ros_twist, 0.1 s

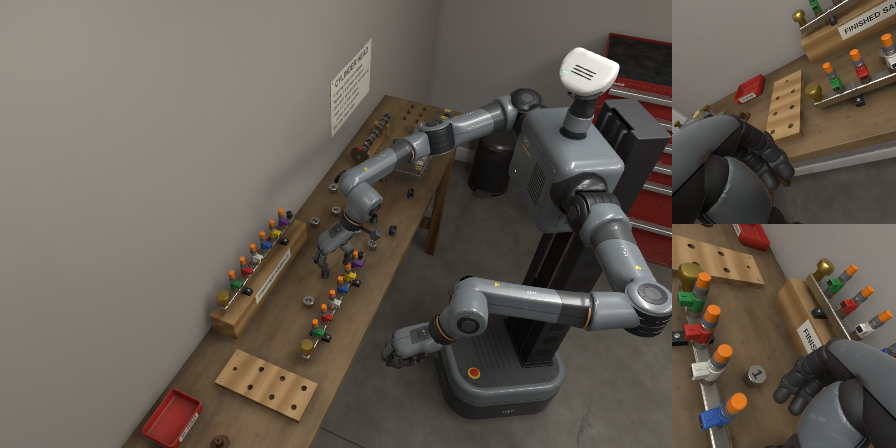R 687 131 121, -10 -1 -99, 98 18 -10, 38, tips 16 20 123, 26 75 124, 6 74 124, -13 40 67. L 556 463 164, 0 0 -100, -100 7 0, 41, tips 17 -18 124, 26 -75 124, 6 -76 125, -13 -40 67. Base. Camera 770 1046 1194, -6 -71 -71, -100 9 0

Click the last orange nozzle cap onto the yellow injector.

right_twist: {linear: {x: -0.003, y: -0.005, z: 0.145}, angular: {x: 0.00, y: 0.00, z: 0.00}}
right_gripper: {position: 0.041}
right_thumb: {thumb_x: 0.011, thumb_y: -0.007, thumb_z: -0.003}
right_index: {index_x: 0.005, index_y: 0.009, index_z: 0.000}
right_middle: {middle_x: 0.000, middle_y: 0.000, middle_z: 0.000}
right_ring: {ring_x: 0.000, ring_y: 0.000, ring_z: 0.000}
left_twist: {linear: {x: 0.000, y: 0.000, z: 0.000}, angular: {x: 0.00, y: 0.00, z: 0.00}}
left_gripper: {position: 0.041}
left_thumb: {thumb_x: 0.000, thumb_y: 0.000, thumb_z: 0.000}
left_index: {index_x: 0.000, index_y: 0.000, index_z: 0.000}
left_middle: {middle_x: 0.000, middle_y: 0.000, middle_z: 0.000}
left_ring: {ring_x: 0.000, ring_y: 0.000, ring_z: 0.000}
cmd_vel: {linear: {x: 0.000, y: 0.000}, angular: {z: 0.00}}
